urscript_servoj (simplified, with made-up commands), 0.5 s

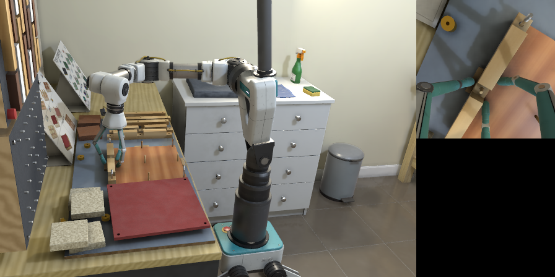R joints 96 17 -82 78 -97 94 60, 607 40 36, 6 1 -100, -100 0 -6, 49, tips 0 -31 199, 27 16 200, -26 15 200. Torso joints 240. Base. Camera 632 1401 784, -25 -87 -43, -97 24 7
servoj([1.6740, 0.2983, -1.4390, 1.3618, -1.6922, 1.6435, 1.0546])
rq_move(184)
set_thumb([0.000, -0.031, 0.199])
set_index([0.027, 0.016, 0.200])
set_middle([-0.026, 0.015, 0.200])
set_torso([0.240])
set_base([0.000, 0.000, 0.0000])

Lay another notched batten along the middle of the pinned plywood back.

servoj([1.7364, 0.3005, -1.4036, 1.3579, -1.6450, 1.7085, 1.0600])
set_index([0.026, 0.016, 0.200])
set_middle([-0.027, 0.016, 0.200])
set_base([0.000, 0.000, 0.0002])
